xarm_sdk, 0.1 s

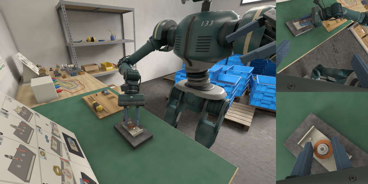R 484 -11 54, 40 47 -78, 77 -64 1, 33. L 284 230 350, 34 -77 -55, -75 -57 34, 110. Base. Camera 716 337 388, -56 -72 -42, -78 63 -3
right.set_servo_cartesian([483.9, -11.0, 54.1, 179.6, -38.4, 50.2])
right.set_gripper_position(256)
left.set_servo_cartesian([283.9, 229.8, 349.9, 148.3, -49.9, -27.2])
left.set_gripper_position(850)
base.move(0.0, 0.0, 0.0)

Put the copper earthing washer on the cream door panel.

right.set_servo_cartesian([484.5, -11.2, 52.2, 179.6, -38.4, 50.2])
right.set_gripper_position(0)
base.move(-0.1, -0.1, 0.0)
